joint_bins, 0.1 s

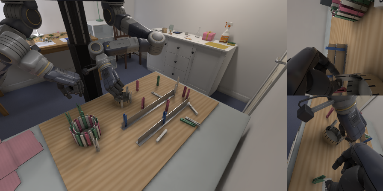R joints 38 55 -61 97 80 -90 -41, 437 -78 128, 0 -1 -100, 4 100 -1, 14, tips 15 27 124, 15 68 125, 6 43 74, -10 40 66, -22 39 60. L joints 26 69 -105 114 13 -100 58, 460 112 85, 26 52 -81, -94 33 -8, 0, tips 16 -39 124, 17 -59 125, 7 -45 62, -10 -43 56, -22 -42 51. Torso joints 600. Base. Camera 942 -14 473, -70 36 -61, 42 90 4

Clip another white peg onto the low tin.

128 128 128 128 128 128 128 36 128 128 128 128 128 128 128 128 128 128 128 128 128 128 128 129 128 128 128 128 128 128 1 128 129 128 128 128 128 128 128 128 128 128 128 128 128 128 128 128 128 128
